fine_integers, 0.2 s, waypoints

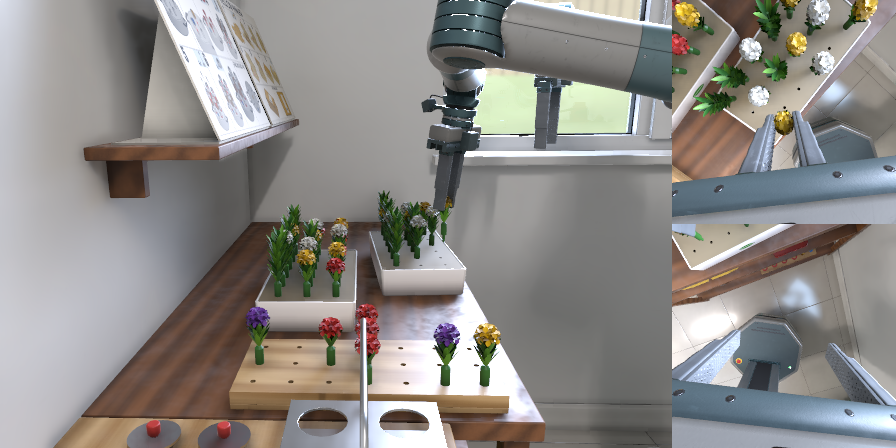R 412 -79 300, 0 0 -100, 0 -100 0, 128. L 573 137 179, 14 -3 -99, -24 -97 -1, 26. Base. Camera 201 1231 401, 49 -84 -23, -86 -50 -1
41210,-7932,30016,31401,2,62,12800,57350,13686,17933,31000,-3738,2184,2607,0,0,0

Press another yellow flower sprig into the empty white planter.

41205,-7829,30037,31391,2,60,12800,57520,13408,15720,30939,-3750,2261,2292,0,0,1
